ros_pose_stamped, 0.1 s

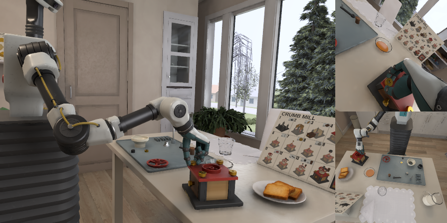R 520 -435 863, 0 0 -100, 99 14 0, 20, tips 16 27 124, 24 63 126, 6 62 126, -10 40 66, -21 39 60. Base. Camera 67 -1126 1143, 44 89 -12, 90 -44 3
pose: {position: {x: 0.5195, y: -0.4347, z: 0.8628}, orientation: {x: -0.657, y: -0.754, z: 0.000, w: 0.002}}
gripper: {position: 0.0204}
thumb: {thumb_x: 0.0155, thumb_y: 0.0270, thumb_z: 0.1244}
index: {index_x: 0.0240, index_y: 0.0629, index_z: 0.1257}
middle: {middle_x: 0.0063, middle_y: 0.0617, middle_z: 0.1256}
ring: {ring_x: -0.0097, ring_y: 0.0401, ring_z: 0.0657}
little: {little_x: -0.0213, little_y: 0.0391, little_z: 0.0597}
base: {forward: 0.0000, left: 0.0000, turn_left: 0.000}

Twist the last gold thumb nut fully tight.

pose: {position: {x: 0.5191, y: -0.4348, z: 0.8622}, orientation: {x: -0.657, y: -0.754, z: 0.000, w: 0.002}}
gripper: {position: 0.0022}
thumb: {thumb_x: 0.0170, thumb_y: 0.0435, thumb_z: 0.1188}
index: {index_x: 0.0225, index_y: 0.0527, index_z: 0.1226}
middle: {middle_x: 0.0058, middle_y: 0.0526, middle_z: 0.1216}
ring: {ring_x: -0.0097, ring_y: 0.0401, ring_z: 0.0632}
little: {little_x: -0.0213, little_y: 0.0391, little_z: 0.0577}
base: {forward: 0.0001, left: 0.0001, turn_left: 0.000}
